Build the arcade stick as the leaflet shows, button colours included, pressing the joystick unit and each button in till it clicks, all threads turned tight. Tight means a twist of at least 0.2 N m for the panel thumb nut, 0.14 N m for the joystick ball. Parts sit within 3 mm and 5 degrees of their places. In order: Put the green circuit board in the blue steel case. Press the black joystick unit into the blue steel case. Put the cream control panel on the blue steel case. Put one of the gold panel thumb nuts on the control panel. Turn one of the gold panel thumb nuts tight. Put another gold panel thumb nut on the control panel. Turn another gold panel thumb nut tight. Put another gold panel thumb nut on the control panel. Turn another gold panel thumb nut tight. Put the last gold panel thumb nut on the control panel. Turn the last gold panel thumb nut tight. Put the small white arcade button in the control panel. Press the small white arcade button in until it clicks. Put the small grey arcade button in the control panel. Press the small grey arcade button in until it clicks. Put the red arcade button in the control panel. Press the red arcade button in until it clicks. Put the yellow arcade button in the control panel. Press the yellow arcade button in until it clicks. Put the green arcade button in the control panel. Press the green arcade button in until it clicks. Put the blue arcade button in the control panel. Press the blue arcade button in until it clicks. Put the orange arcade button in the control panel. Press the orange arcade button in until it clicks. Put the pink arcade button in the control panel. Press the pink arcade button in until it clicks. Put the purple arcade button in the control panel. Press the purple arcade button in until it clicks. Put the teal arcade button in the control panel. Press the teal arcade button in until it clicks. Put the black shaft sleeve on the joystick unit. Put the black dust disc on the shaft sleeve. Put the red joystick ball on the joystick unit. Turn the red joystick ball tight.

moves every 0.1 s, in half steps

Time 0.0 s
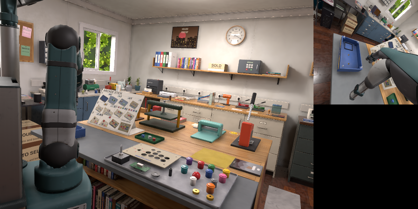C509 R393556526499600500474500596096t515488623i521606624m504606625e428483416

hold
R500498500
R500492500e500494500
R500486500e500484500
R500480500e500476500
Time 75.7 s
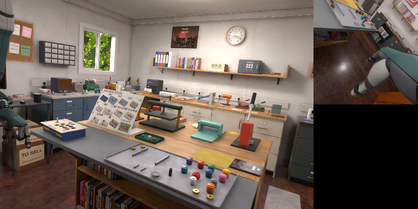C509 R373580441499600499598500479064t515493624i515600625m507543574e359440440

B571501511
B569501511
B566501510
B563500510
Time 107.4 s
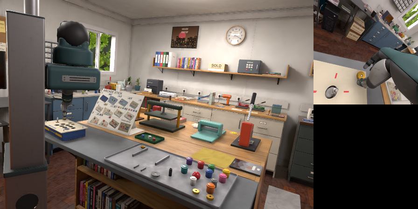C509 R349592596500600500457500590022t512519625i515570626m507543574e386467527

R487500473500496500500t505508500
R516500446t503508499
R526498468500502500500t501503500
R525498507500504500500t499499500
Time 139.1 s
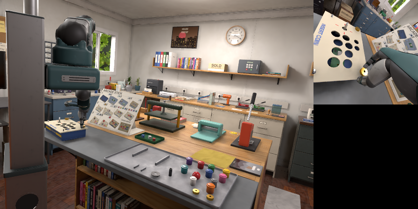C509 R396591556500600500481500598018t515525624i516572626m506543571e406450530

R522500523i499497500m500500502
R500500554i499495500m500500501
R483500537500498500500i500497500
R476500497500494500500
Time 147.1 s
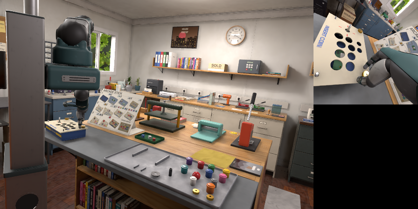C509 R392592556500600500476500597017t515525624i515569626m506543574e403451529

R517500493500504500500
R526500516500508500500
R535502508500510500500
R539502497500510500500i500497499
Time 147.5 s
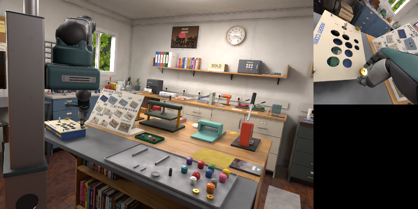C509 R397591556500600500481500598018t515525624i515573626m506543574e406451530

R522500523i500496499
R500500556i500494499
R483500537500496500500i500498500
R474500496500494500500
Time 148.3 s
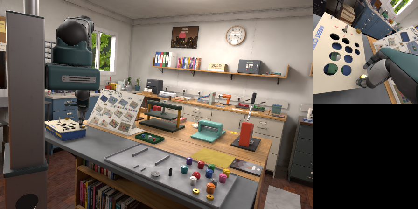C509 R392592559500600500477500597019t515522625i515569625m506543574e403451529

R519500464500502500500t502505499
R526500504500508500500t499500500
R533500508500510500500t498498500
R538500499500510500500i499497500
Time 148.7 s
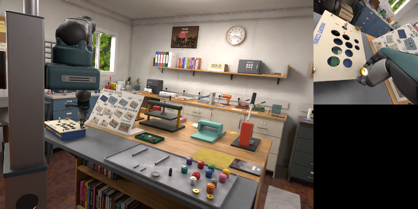C509 R395592556500600501480499598016t517526624i516572626m506543574e406451530

R522500523
R500500554i500494499
R483500537498498499500t499500500i500498499
R474500496500494500500
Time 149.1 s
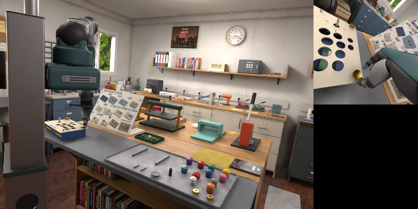C509 R398592562500600500482500598020t512521624i515568625m506543574e407451530

R466500494502492501500t503504500i500501500
R464500502500492500500t507505500
R480500475500494500500t508508500
R502500446t506511499
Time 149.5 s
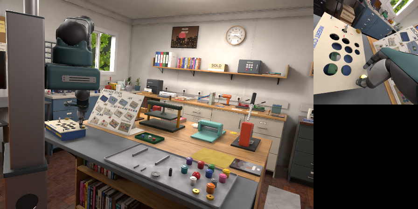C509 R392592559500600500477500597019t515522625i515569625m506543574e403451529

R519500466500502500500t502505499
R526500504500508500500t499500500
R534500506500510500500t497498500
R539500497500510500500i499498500
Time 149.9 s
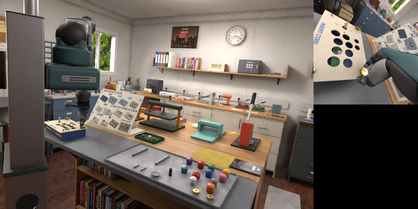C509 R396592556500600500481500598017t516526624i516573626m506543574e406451530

R522500523t499498500
R500500554i500494499
R483500537500498500500i500497500
R476500497500494500500i500499500
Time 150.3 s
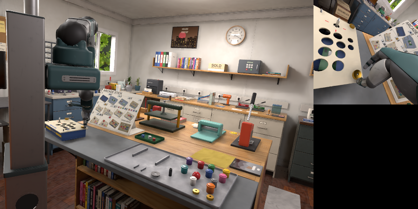C509 R398592562500600500482500598020t512521624i515569625m506543574e407451530

R466500494500492500500t503504500i500501500
R464500502500492500500t505505500
R480500475502494501500t506508500
R502500446t505510499
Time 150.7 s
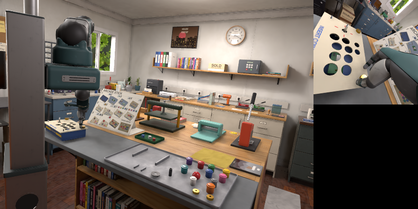C509 R392592559500600500477500597020t515522625i515569625m506543574e403451530

R519500466500502500500t502505499
R527500502500506500500t499500500
R534500506500510500500t498498500
R538500499498510499500i499497500
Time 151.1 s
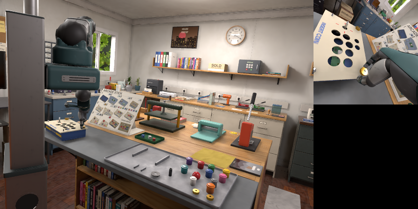C509 R396592556500600501480499598017t516526624i515573626m506543574e406451530

R522500525
R500500554500502500500i500494499
R483500535500498500500
R474500496500494500500i500499500
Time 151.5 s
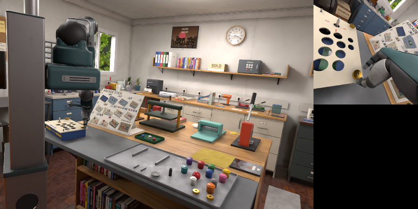C509 R398592562500600500482500598020t512521624i515568625m506543574e407451530

R466500494500492500500i500501500
R466500502502492501500t506505500
R480500475502494501500t507508500
R502500446t506510499
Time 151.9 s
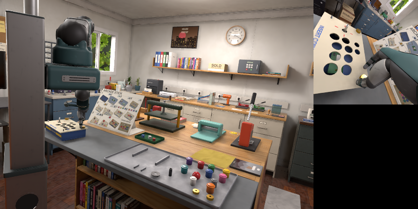C509 R392592559500600500477500597019t515522625i515569625m506543574e403451530

R519500466500502500500t502505499
R526500504500508500500t499500500
R534502506500510500500t498498500
R539500497500510500500
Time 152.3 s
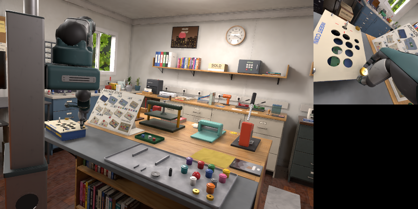C509 R396592556500600501481499598017t516526624i515573626m506543574e406452530

R522500523i499496500
R500500554i500494500
R483500537498496499500i500497500
R474500496498494499500i500499500
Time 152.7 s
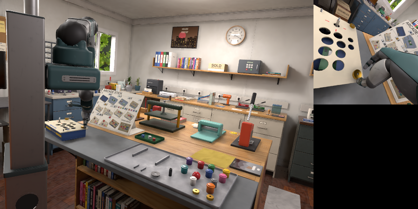C509 R398592562500600500483500599019t514522624i515569626m506543574e407451531

R466500494500492500500t503504500i500501500
R464500502502492501500t506505500
R480500475502494501500t506508500
R502500446t506510499
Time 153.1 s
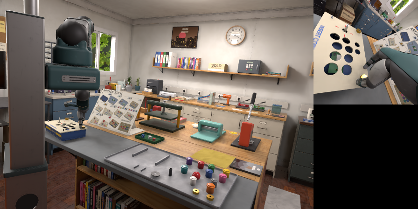C509 R392592561500600500477500597022t514519625i515569626m506543574e403452530

R519500466500502500500t501504500
R526500504500508500500t499500500
R534500506500510500500t498498500
R539500497500510500500i500497499
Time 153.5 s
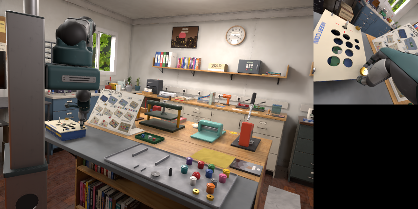C509 R397592556500600500480500598018t516525624i515573626m506543574e406452530

R522500525i500495499
R500500554i500494499
R483500535498498499500i500498500
R475500494498494499500
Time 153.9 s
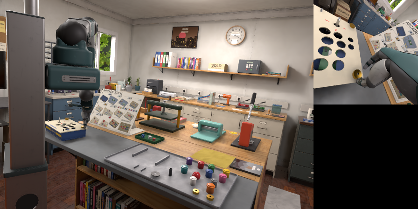C509 R398592562500600500482500598020t513521625i515568625m506543574e407452531

R466498494502492501500i500501500
R463498506502492501500t505505500
R476500495500494500500t507508500
R496500478t506511499
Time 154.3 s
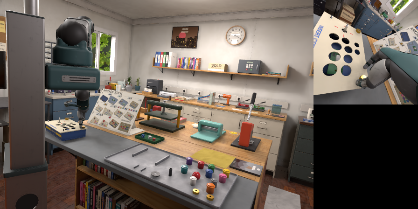C509 R392592561500600500477500597021t515520625i515569625m506543574e403452530

R516500480500504500500t503509499
R529500494502508501500t500501499
R523500501t498498500
hold
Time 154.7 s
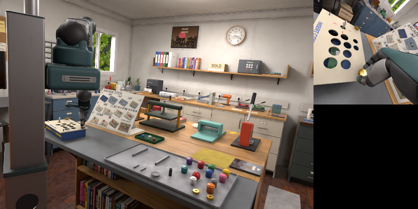C509 R396592558500600500480500598015t517526624i515569625m506543574e405452530

hold
Rt499499500
hold
hold
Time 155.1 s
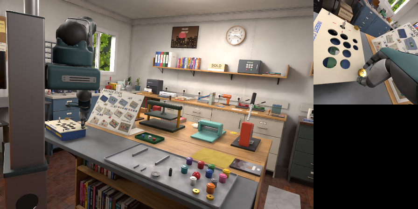C509 R396592558500600500480500598017t515525624i515569625m506543574e406452530

R483498495500496500500
R470496487500492500500
R480498475
R500500471
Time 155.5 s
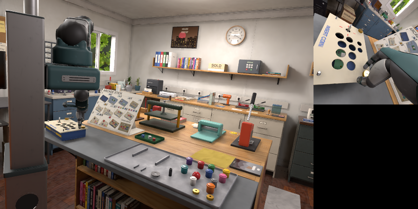C509 R392592556500600501476499597017t515524624i515569625m506543574e403451529

R517500493500504500500
R525500516500508500500
R535500508498510499500
R542500498498510499500
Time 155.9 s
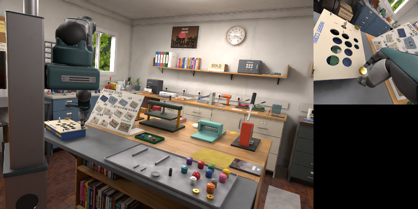C509 R397592556500600500481500598019t515524624i515574626m506543574e406451530

R524500526500506500500
R500500556i499494499
R481500534500496500500i500498500
R474500496500492500500
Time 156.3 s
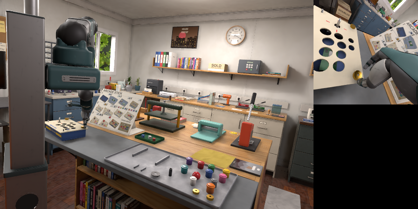C509 R397592562500600500481500598020t509522624i515569625m506543574e407451530

R466498494500492500500t504503500
R464500502500492500500t509503501
R480500475t510507500
R502500446t510511500
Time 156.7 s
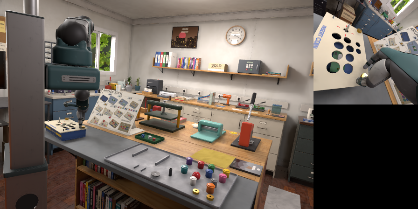C509 R392592559500600500477500597020t515521625i515569625m506543574e403451530

R519500466500504500500t502505499
R526500504500506500500t498500500
R533502508500508500500
R540502498500510500500
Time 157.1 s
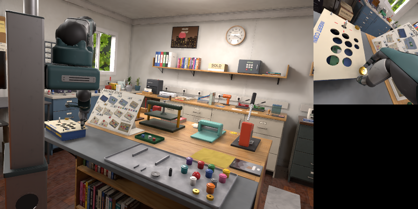C509 R396592556500600500480500598017t516525624i516572626m506543574e406451530

R524500524t499499500i499496499
R500498554
R481500534500498500500
R474500496500494500500i500500501
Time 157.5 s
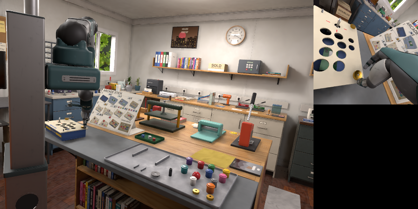C509 R397592562500600500482500598020t510521624i515569625m506543574e407451531

R466498494500492500500
R464500502500492500500t508504500
R480500477t508507500
R502500446502498501500t508511499i500500499
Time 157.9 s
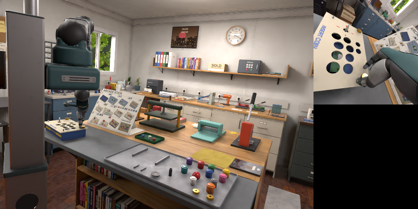C509 R392592559500600500477500597020t515522625i515570626m506543574e403451530

R519500464500502500500t502505499
R527498502500506500500t499500500
R533500508500510500500t497498500
R540500499500510500500i499497500
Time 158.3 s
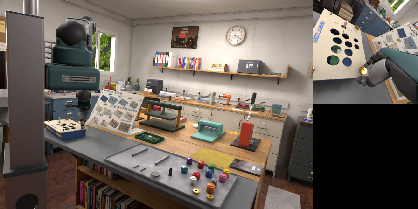C509 R397592556500600500481500598019t516525624i515574626m506543574e406451530

R524500526500506500500
R500500556i500494499
R483500535500498500500i500498499
R475500494500494500500
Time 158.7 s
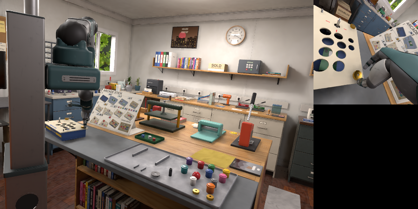C509 R398592562500600500482500598020t512521624i515568625m506543574e407452531

R467498492500492500500t504504500i500501500
R463500506500492500500
R476500495500494500500t508507500
R496498478t508512499
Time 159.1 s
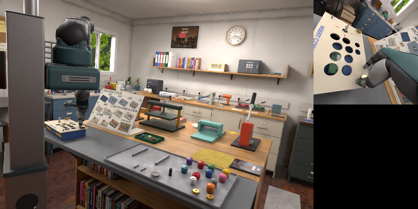C509 R392592560500600500477500597018t516523625i515569625m506543574e403451530

R516500480500504500500t504509499
R529500494502508501500t499501500
R523500501t498498500
R508500502500502500500t497497500
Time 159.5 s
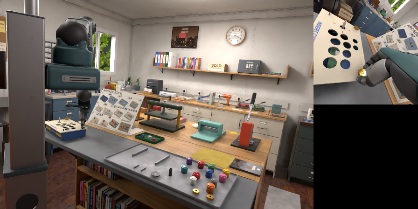C509 R396592558500600500480500598015t517526624i515569625m506543574e405451530

Rt498498500
hold
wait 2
R502500501
hold
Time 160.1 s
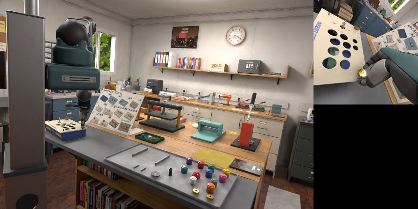C509 R396592559500600500480500598017t515524624i515569625m506543574e406451530

hold
hold
R499496498505486491500t500497500i500503500
R497494495510470480500
R495496496511464476500
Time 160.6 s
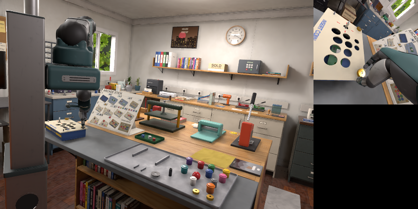C509 R396592558507600504470498595020t515523624i515571625m506543574e405451530

R495500496511466476500t500501500
R495502494511466476500t500509499i500493499m500500499
R497502495513468479500t500502500i500498500m500500501
R497504497508480486500t501511498i501491499m500500499
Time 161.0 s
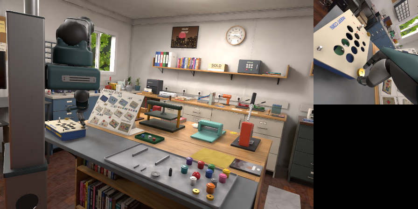C509 R396592558521596517446497584014t515527624i515568625m506543574e403452530

R498506499t500497501i500501501m500500501
hold
Ri499504501
Rt500498500
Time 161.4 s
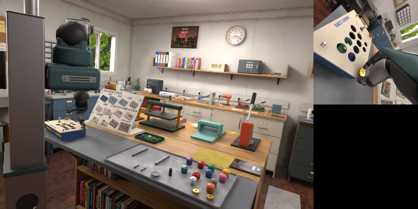C509 R396592558523596519443497582016t515525625i516568625m506543574e402453530

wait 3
R498502499t500506500i500494500
hold
R500500500499502502500i500494500
Rt500500499i501494500
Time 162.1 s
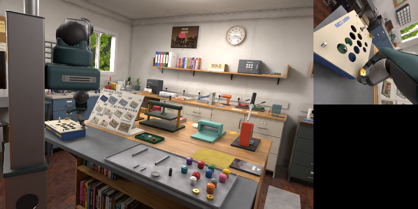C509 R395593558522596518444497583011t515528625i515564626m506543575e402454530

R500500500499502502500t500501500i500497500
Rt501516496i502485495m500500498
R500500500498504501500t503531489i505473488m500500497
R502498501496510507500t504533487i506471486m500500497
